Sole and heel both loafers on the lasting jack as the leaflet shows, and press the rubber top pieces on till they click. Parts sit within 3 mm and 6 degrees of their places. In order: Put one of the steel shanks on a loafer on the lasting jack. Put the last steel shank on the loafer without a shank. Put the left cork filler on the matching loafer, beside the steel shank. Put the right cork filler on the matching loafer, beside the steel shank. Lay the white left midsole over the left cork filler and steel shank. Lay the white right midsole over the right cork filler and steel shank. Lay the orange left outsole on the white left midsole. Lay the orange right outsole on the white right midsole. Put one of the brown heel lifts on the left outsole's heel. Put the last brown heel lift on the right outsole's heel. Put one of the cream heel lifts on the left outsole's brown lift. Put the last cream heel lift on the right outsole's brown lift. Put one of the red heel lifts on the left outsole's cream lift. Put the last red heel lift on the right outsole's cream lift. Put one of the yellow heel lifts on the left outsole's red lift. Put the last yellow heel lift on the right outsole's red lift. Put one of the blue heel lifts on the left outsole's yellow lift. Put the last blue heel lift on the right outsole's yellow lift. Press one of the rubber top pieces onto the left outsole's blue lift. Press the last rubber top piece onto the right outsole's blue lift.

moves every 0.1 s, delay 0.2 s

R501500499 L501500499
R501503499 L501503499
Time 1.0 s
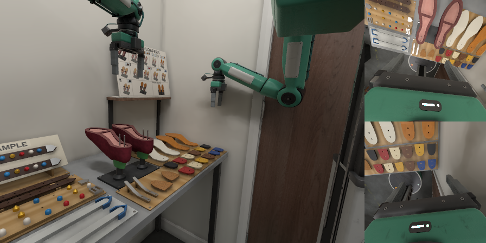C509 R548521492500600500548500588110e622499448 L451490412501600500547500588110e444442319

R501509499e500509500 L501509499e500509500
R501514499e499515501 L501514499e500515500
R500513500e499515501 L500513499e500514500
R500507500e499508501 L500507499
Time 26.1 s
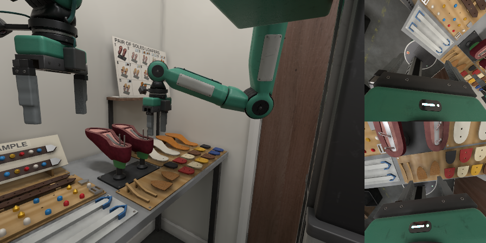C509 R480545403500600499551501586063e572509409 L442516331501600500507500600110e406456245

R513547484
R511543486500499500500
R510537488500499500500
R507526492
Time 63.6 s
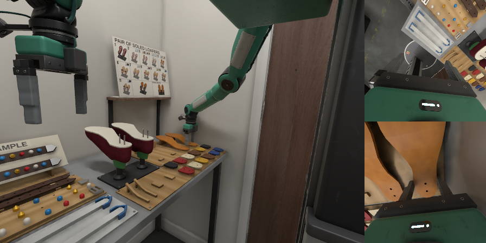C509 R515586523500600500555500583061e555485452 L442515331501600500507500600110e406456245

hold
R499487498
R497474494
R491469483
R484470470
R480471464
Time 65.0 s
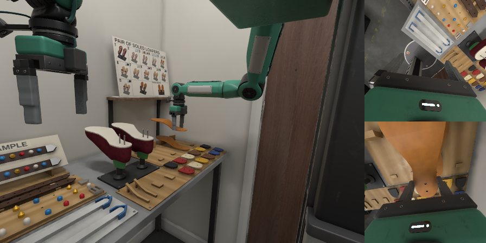C509 R493552487500600500556500583061e574493441 L442515331501600500507500600110e406456245

R477474462
R477476461
R476480459
R475486457
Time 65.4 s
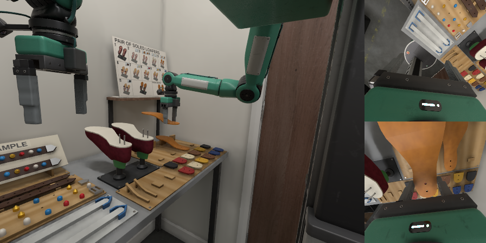C509 R482541470500600500556500583061e569496438 L442515331501600500507500600110e406456245

R475491456
R474496456
R474501456
R474504455
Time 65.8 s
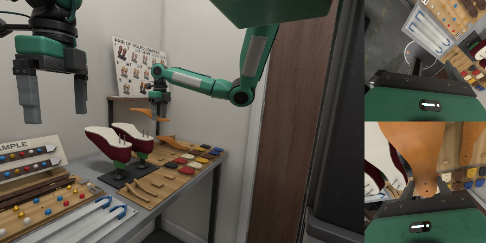C509 R470536452500600500556500583061e559500432 L442515331501600500507500600110e406456245

R474504455
R474503455
R474503456
R474504456
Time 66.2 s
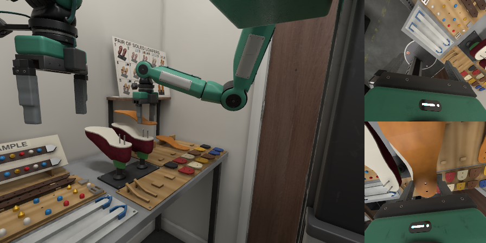C509 R458537432500600499556501583061e548504423 L442516331501600500507500600110e406456245

R475504457
R478503461
R481503467
R487502477
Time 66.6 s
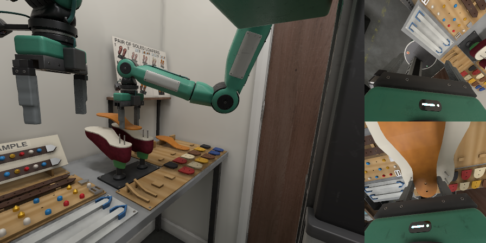C509 R446539414500600499556501583061e537505413 L442516331501600500507500600110e406456245

R493501486
R497500494
R500500498
hold
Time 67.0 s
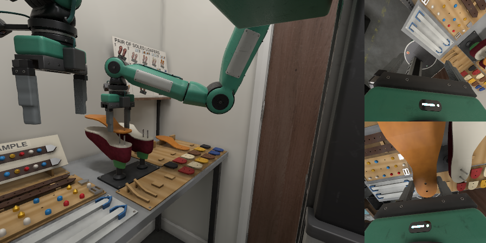C509 R442539407500600499556501583061e532505409 L442516331501600500507500600110e406456245

R501501500
R501501500
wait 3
R502500500
R502500501
hold
hold
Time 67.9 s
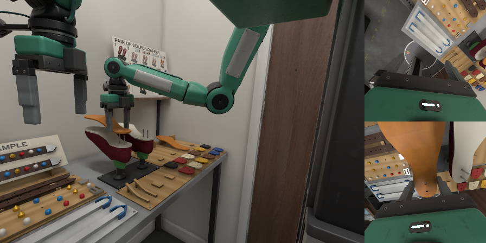C509 R442539407500600499556501583061e532505409 L442516331501600500507500600110e406456245

hold
R501504500
R501508500500499501500
R502509500
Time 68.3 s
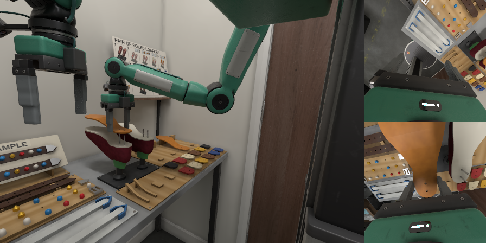C509 R442540407500600499556501583061e533505409 L442516331501600500507500600110e406456245

R501506500
R501505500
R501505499
hold
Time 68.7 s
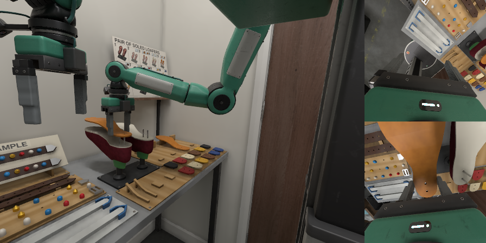C509 R442543407499600499555501584061e534506409 L442516331501600500507500600110e406456245

R501501500
hold
hold
R501508500
R501515500
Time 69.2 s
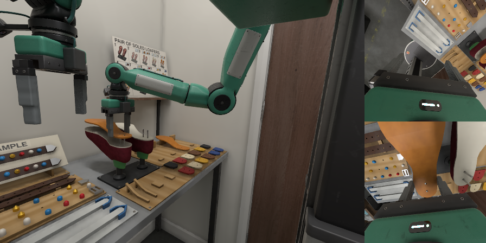C509 R442544407499600499555501584061e534506409 L442516331501600500507500600110e406456245

R501518500
R501517500501500500510
R501510499500500500509
R501503499
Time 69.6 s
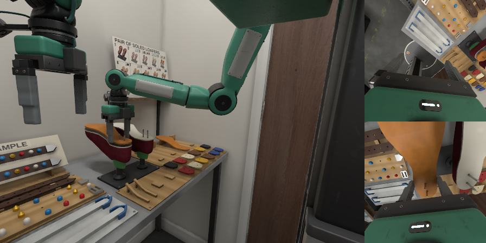C509 R442550407499600499555501584062e534506408 L442516331501600500507500600110e406456245

R501501500
hold
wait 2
R502484500
R503469502
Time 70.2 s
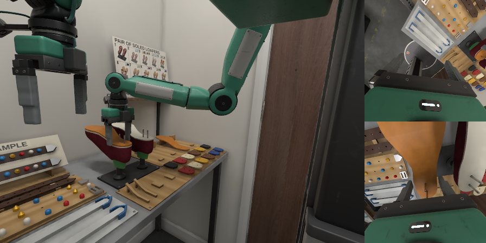C509 R442552407499600499555501584070e535506408 L442516331501600500507500600110e406456245

R507464510
R513467520
R520479532
R526492541
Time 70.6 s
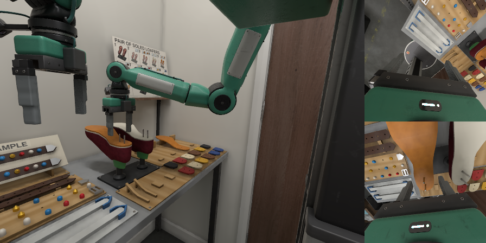C509 R444539410499600499555501584070e535505412 L442516331501600500507500600110e406456245

R529499545
R529500546
R528501545
R528501546
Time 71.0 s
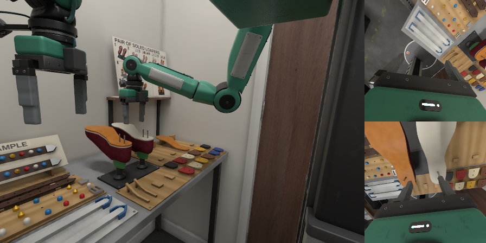C509 R455535428499600499555501584070e546504422 L442516331501600500507500600110e406456245

R529503545
R528506544
R528511544
R527518543
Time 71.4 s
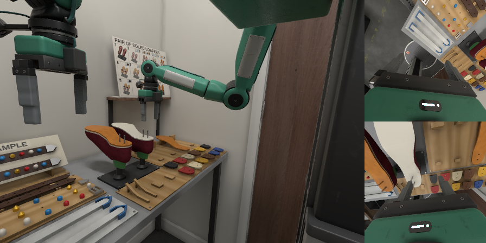C509 R468536448499600499555501584070e558501430 L442516331501600500507500600110e406456245

R525524540
R523528538
R523531537
R523532536
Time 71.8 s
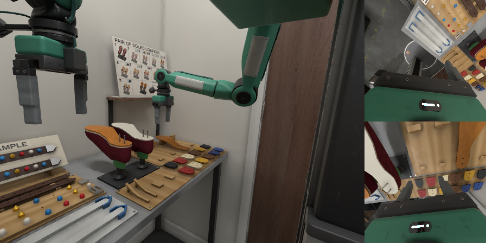C509 R478543464499600499555501584070e565499435 L442515331501600500507500600110e406456245

R523533536501500500500
R522532536
R522532536
R522531535
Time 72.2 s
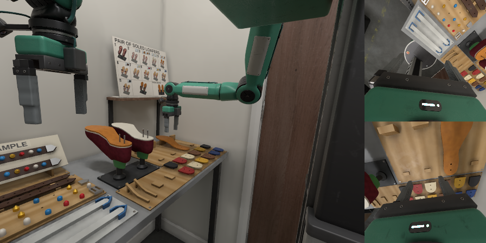C509 R490559482500600499555501584070e571496438 L442515331501600500507500600110e406456245

R520528531
R517524526
R512517519
R507510511
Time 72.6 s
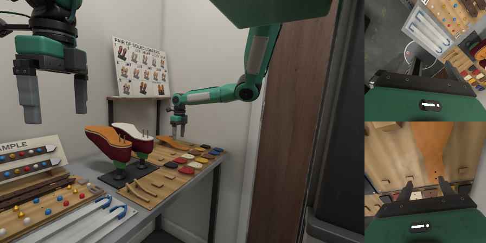C509 R499572496500600499555501584070e569494442 L442515331501600500507500600110e406456245

R504505504
R501501501
hold
hold
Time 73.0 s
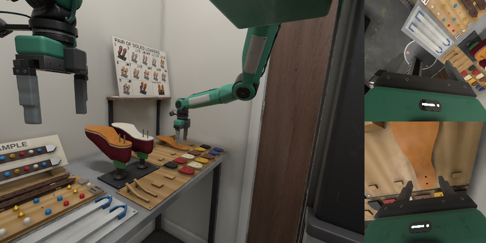C509 R502576501500600500555501584070e568493442 L442515331501600500507500600110e406456245

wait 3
R500501499
hold
R500500499
hold
hold
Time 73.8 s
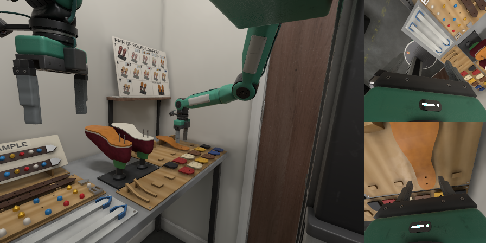C509 R501576501500600500555500584070e568493442 L442515331501600500507500600110e406456245

R501513500
R501524500500501500500
R500524499
R500518500
R500510499
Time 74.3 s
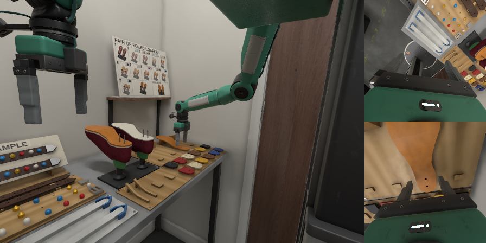C509 R501581501500600499555501583070e565494442 L442515331501600500507500600110e406456245

hold
hold
R501500500500500500480
hold
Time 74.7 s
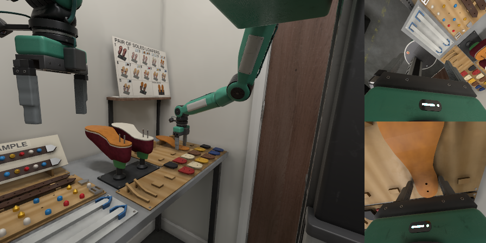C509 R501586501500600500555501583070e562494441 L442515331501600500507500600110e406456245

hold
hold
hold
hold
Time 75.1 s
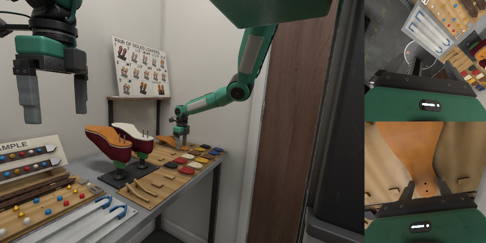C509 R501586501500600499555501583061e562494441 L442516331501600500507500600110e406456245

R500485497
R497469493
R491462483
R485461472
R482461467
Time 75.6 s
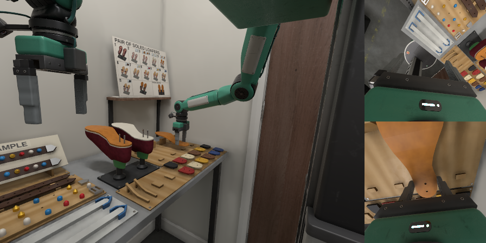C509 R499575497500600500555500583061e568494441 L442515331501600500507500600110e406456245

R481463466
R481464466
R480463466
R480463465
